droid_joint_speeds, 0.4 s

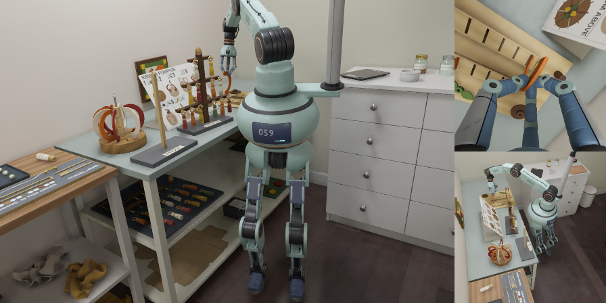R joints 151 67 53 13 72 -49, -571 -351 934, 16 -8 -98, -29 -96 3, 1, tips 0 -11 146, 6 5 145, -5 5 145. Torso joints 288. Base. Camera 1241 202 1283, -87 -28 -40, -28 96 -7

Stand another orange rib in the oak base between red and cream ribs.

[-0.04, -0.19, 0.12, 0.00, 0.05, 0.05, 0.96, 0.000, 0.000, 0.000, 0.000, 0.000, 0.000, 0.000, 0.000, 0.000, 0.000, 0.000, 0.000, 0.000]
